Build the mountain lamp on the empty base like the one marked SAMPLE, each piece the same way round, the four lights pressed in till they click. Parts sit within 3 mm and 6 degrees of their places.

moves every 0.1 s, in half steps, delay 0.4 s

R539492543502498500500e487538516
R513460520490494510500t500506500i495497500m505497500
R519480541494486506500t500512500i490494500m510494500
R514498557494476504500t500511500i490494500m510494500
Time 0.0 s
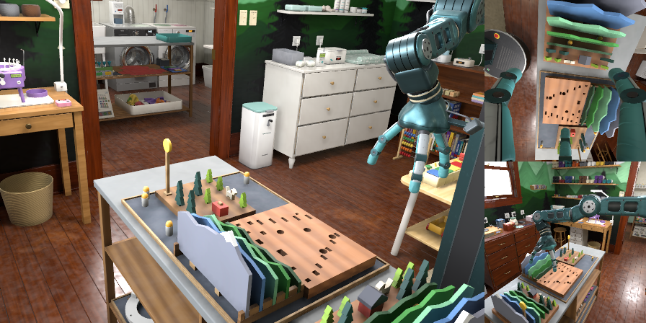C523 R595586449499600500403499475148t500416653i573542653m427542653e628509495

R504496560492468506500t500509500i491495500m509495500
R494498566492460506500t500506500i491495500m509495500
R505518590500454500500t500505500i490494500m509495500
R501516588498450502500t500505500i490495500m509495500
R489492576492448508500t500507500i490495500m509495500
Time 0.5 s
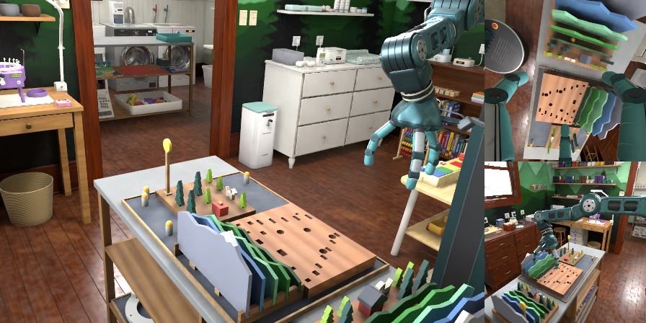C523 R585581447491599488410487459126t500429653i561535653m439535653e626500496

R489490574492448508500t500508500i490494500m510494500
R517510599506448496500t500508500i490494500m510494500
R543536598510462490500t500508500i490494500m510494500e483578533
R522488545t500508500i490494500m510494500
Rt500508500i489494500m511494500
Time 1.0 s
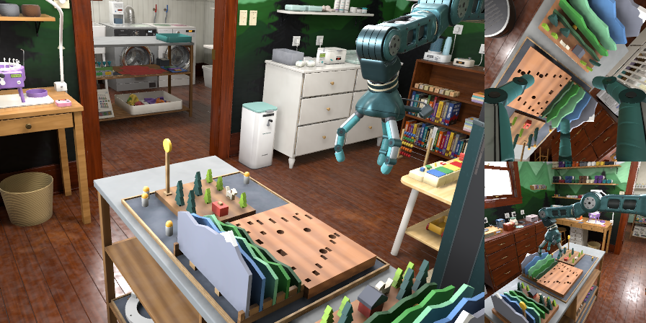C523 R569578456490596476440475424097t500439653i547527653m452528653e620498501

Rt500509500i489494500m511494500
Rt500512500i489494500m511494500
Rt500512500i495497500m505497500
R543492533500500502500t500513500i495497500m505497500
Rt500513500
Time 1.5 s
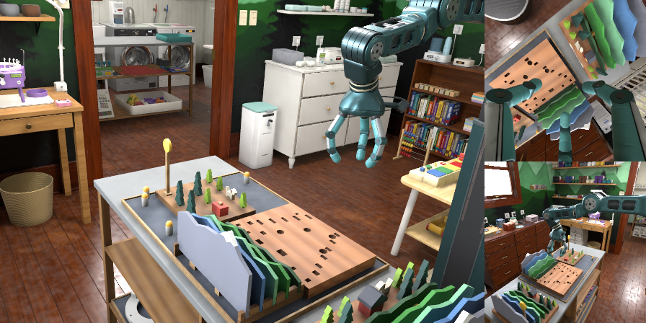C523 R569584464499598479452481414068t500450653i533519653m466520653e618502504

Rt500506498i491495497m510494497
Rt500501500i499500500m501499500
R539490537498494502500t500504499i497498499m503498499
R530488545498486502500t500503501i503502501m497502501
R522488555498478502500
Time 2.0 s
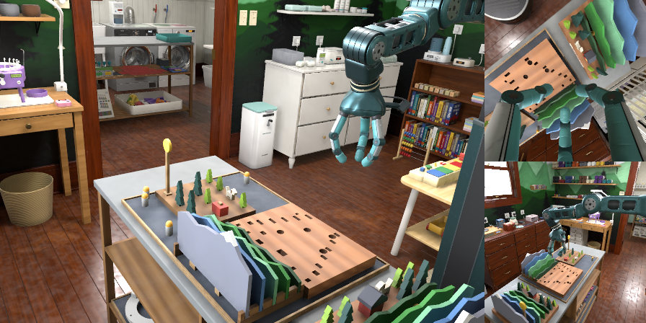C523 R569583464498598480452482414038t500471653i523513652m477513652e618502504

R526488555498480502500e485534524
R538490545498488502500
hold
hold
hold
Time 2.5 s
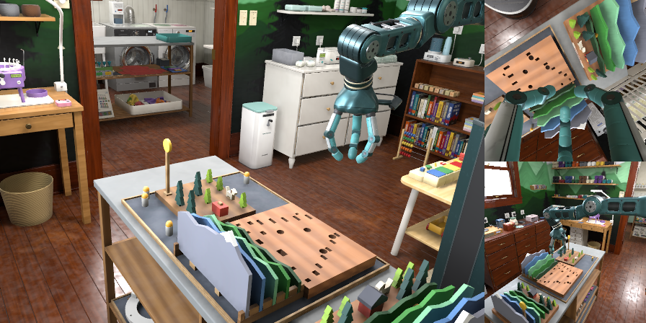C523 R565583467501598479463481409037t500473653i523513652m477513652e617504506

R556508546
R550506552504494496500
R558510558506492492500
hold
hold
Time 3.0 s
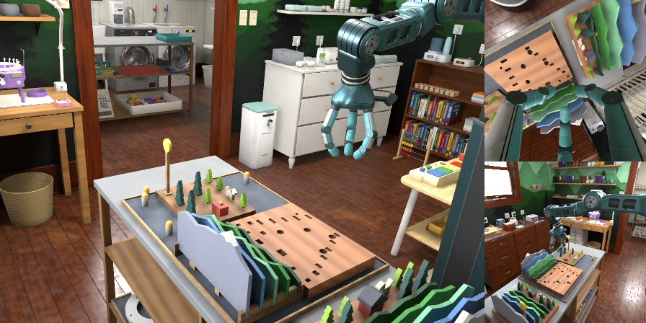C523 R563580466497597476466476409037t500473653i523513652m477513652e617500505

hold
hold
R543492535498498502500
R535490541494494500500
R550508570498486488500
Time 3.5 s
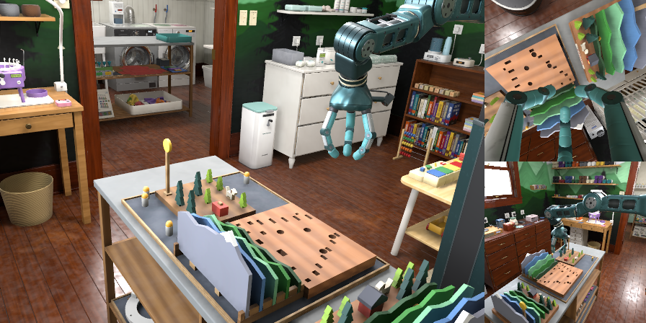C523 R565582469502598478468480407037t500473653i523513652m477513652e616501506

R545522584494478486500
R517492583484470491500
R528502603486464486500
R522502609484460491500
R497468602476458505500
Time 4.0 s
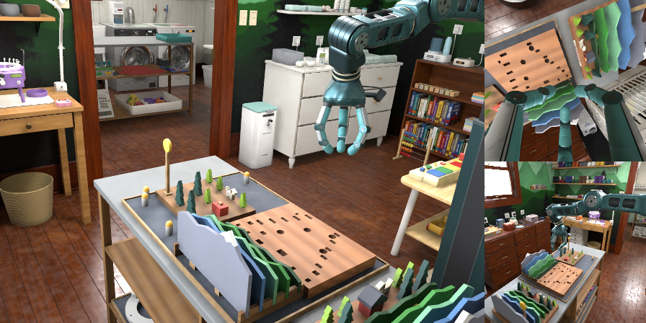C523 R557578470501595469478470407037t500473653i523513652m477513653e613498510

R504468612480456505500
R534490627490456498500
R544506626494460498500
R540492613494464502500
R568520606500470492500
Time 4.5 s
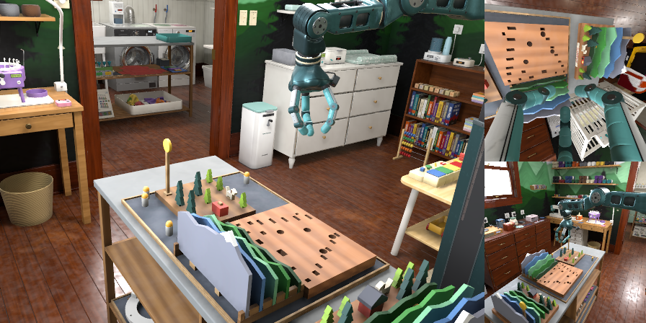C523 R544572490517589457514455412037t500473653i523513652m477514653e605495526

R595542591505478482500
R596540563505486484500
R579516535
R587518523
hold
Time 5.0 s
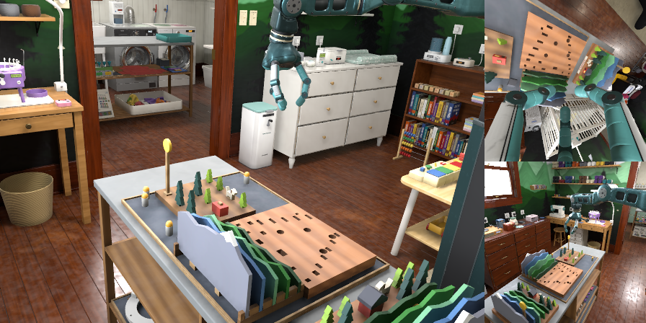C523 R536569513525587459542452423037t500473653i523513652m477514653e600494540

hold
hold
B500500496
B500500487
B500500473
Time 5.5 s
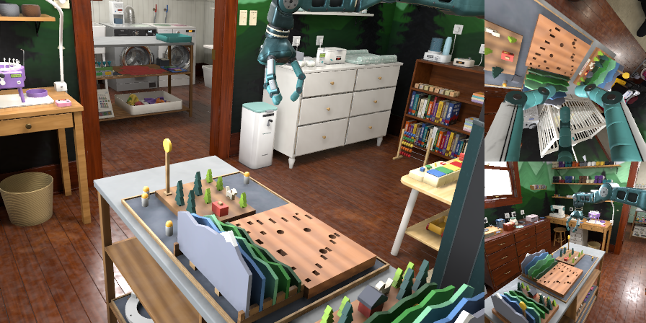C523 R531564514519589458548454425037t500473653i523513652m477514653e600491541

R621556528 B500500460
R621556528 B500500448
R605540524 B500500439
B500500431
B500500427
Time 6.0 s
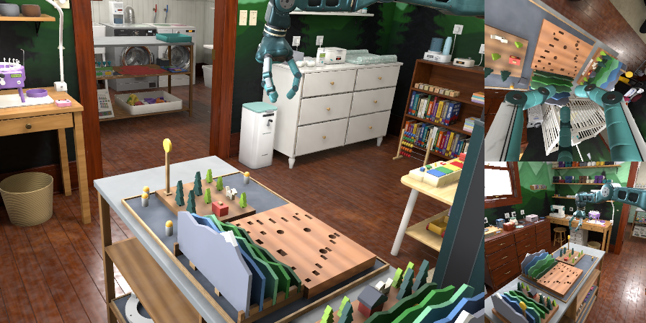C523 R530566526519589458541454421037t500473653i523513652m477514653e599492548

B500500424
B500499425
B500499427
B500499431
B500499439
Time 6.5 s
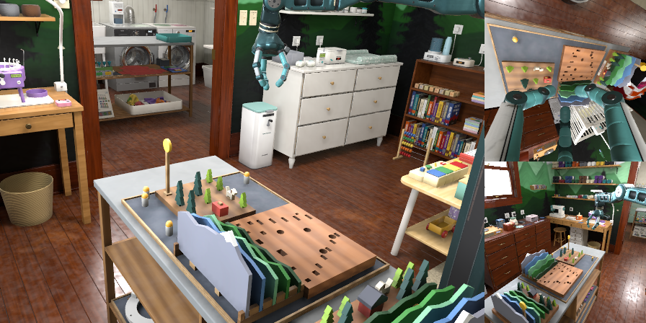C523 R525566573507588454520454414037t500473653i523513652m477514653e599492576

B500499449
B500499461
R602540457 B500499472
B500499486
R588532457 B503499496
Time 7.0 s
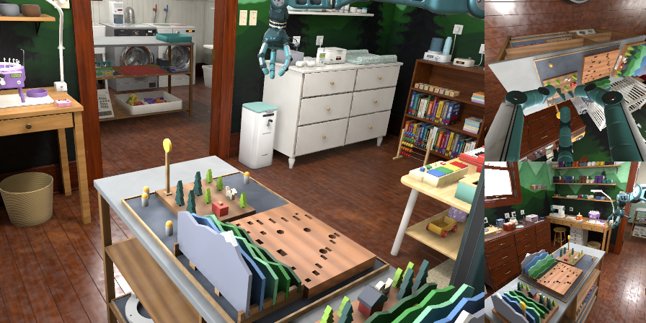C523 R533566616496588453498453412037t500473653i523513652m477514653e605492600

B510499500
B520499502
B531499504
B541499506
B549500506
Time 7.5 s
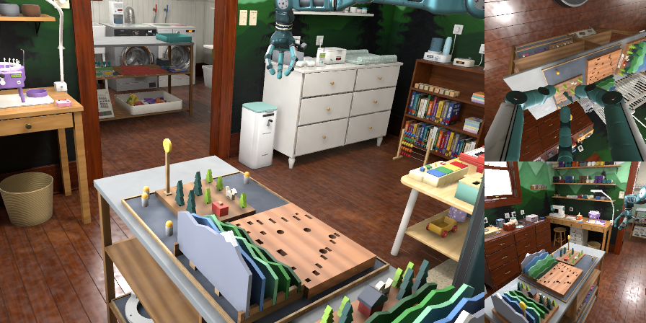C523 R537568624495588453491452412037t500473653i523513652m477514653e605493607

R548522496496500494500 B555500506
R534512505498500500500e497552484 B561500505
R517500517500500506500 B565500504
R513502520500500506500e491504476 B567500504
R505508524500502506500 B567501503
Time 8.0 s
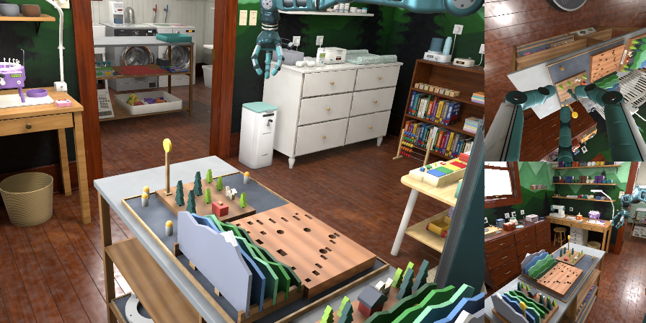C523 R526571627500587451489452413037t500473653i523513652m477514653e591495615

R542556507492498486500e481550459 B566501503
R577604487485500465500e492614446 B563501501
R589620471481506461500e498628440 B557501500
R508532492498504496500e492568446 B550501500
R434444506515500529500 B543501499
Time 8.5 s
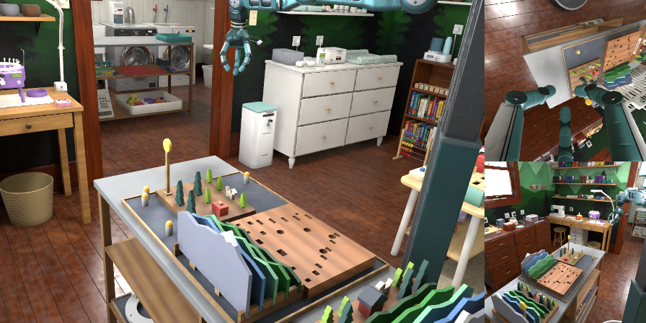C523 R495574641501587451489451413037t500473653i523513652m477514653e554505635

R402398491523498541500 B535501499
R413406471523500537500 B524501499
B514501499
B505501500
B501501505
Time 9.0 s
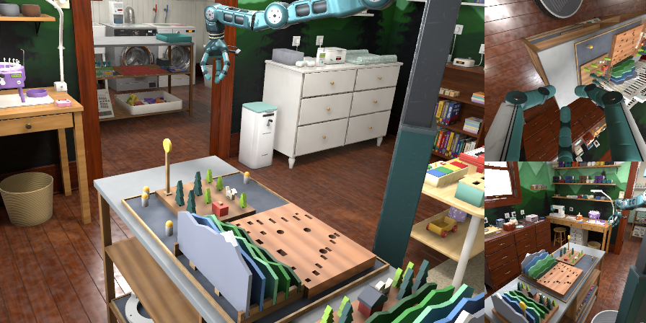C523 R472578658497586450488450414037t500473653i523513652m477514653e530521637

B501501515
B502501525
R509504528 B503501535
B504501543
B505501552
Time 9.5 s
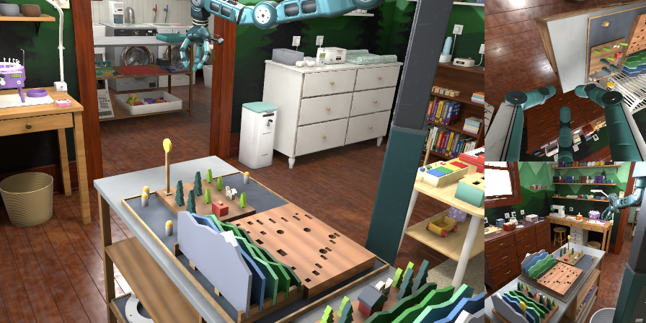C523 R459571648490590457494456410037t500473653i523513652m477514653e525521637

B506501560
R495500478502498500500 B506501566
B507501572
B507501575
R504498512 B507501578
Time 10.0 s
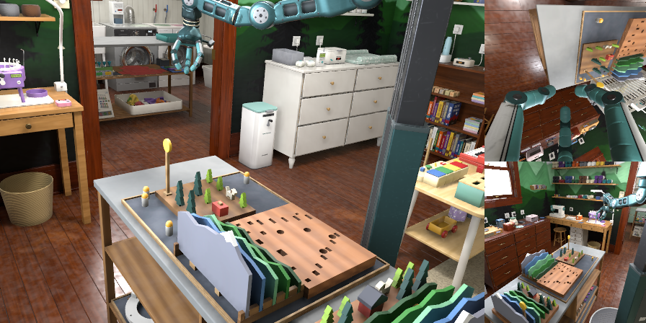C523 R451572624498589454510454412037t500473653i523513652m477514653e518521620

B507501580
B508501581
B508501581
B507501579
B507501576
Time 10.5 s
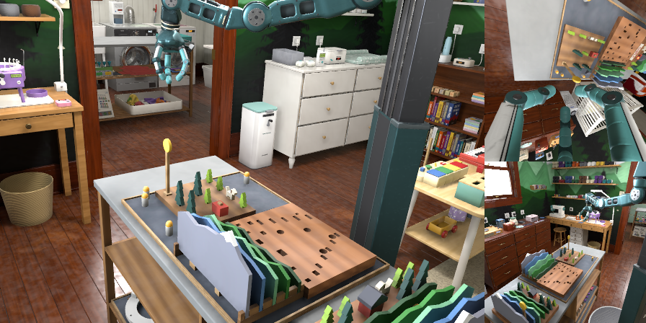C523 R447571577511589455535454418037t500473653i523513652m477514653e512521591

B506501571
B506501566
B505501561
B505501554
R500500500 B504501546
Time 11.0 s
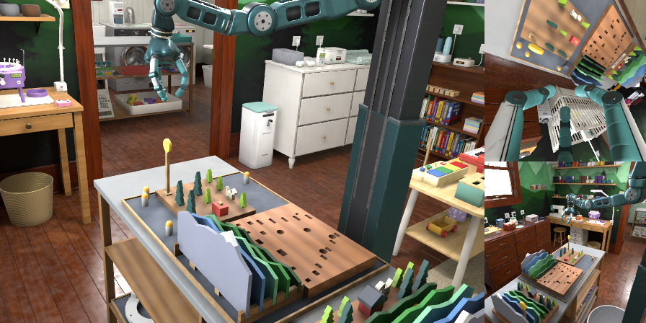C523 R456572527523589460557455432037t500473653i523513652m477514653e514521561

B503501537
B502501529
R500498506 B502501520
R498500504 B501501509
hold
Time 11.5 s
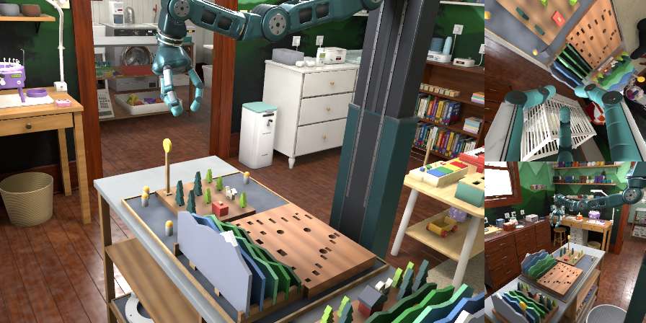C523 R470572498531589466569455444037t500473653i523513652m477514653e520521542

hold
hold
hold
hold
hold
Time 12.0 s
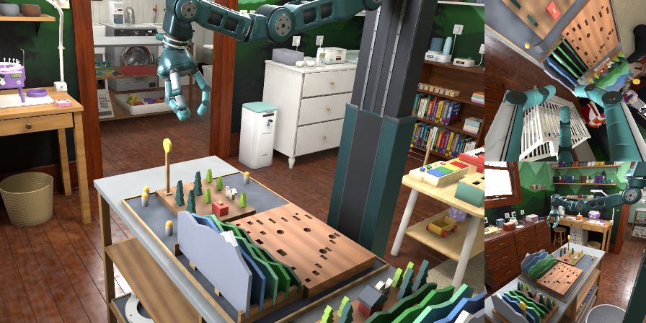C523 R473572493532589467571454446037t500473653i523513652m477514653e522521539

B500500500
R500504500
R500510500e500510500
R500518500e500520500
R500528500e500530500
R500536500e500538500
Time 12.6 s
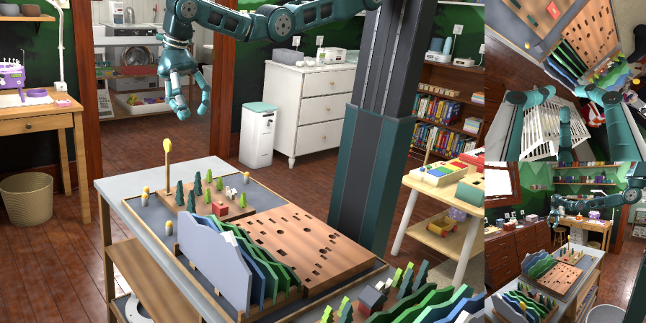C523 R473572493532589467571454446037t500473653i523513652m477514653e522522539

R500544500e500542500
R500552500e500544500
R500550500e500544500
R500546500e500544500
R500544500e500544500
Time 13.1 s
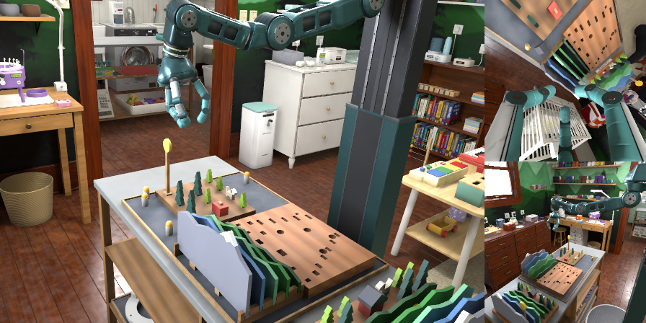C523 R473579493532589467571454446037t500473653i523513652m477514653e522530539

R500544500e500544500
R500544500e500544500
R500544500e500544500
R500544500e500544500
R500540500e500544500
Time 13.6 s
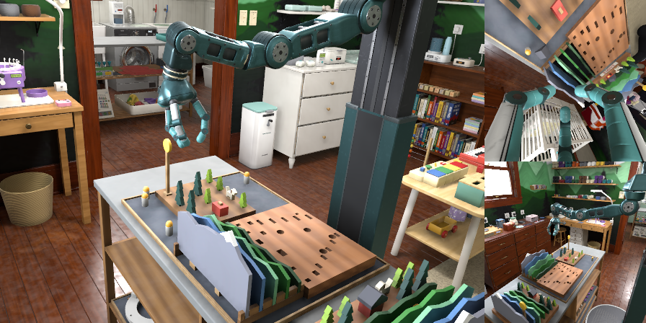C523 R473592493532589467571454446037t500473653i523513652m477514653e522542539

R500544500e500546500
R500546500e500546500
R502546500e500546500
R500540500e500542500
R500542500e500542500
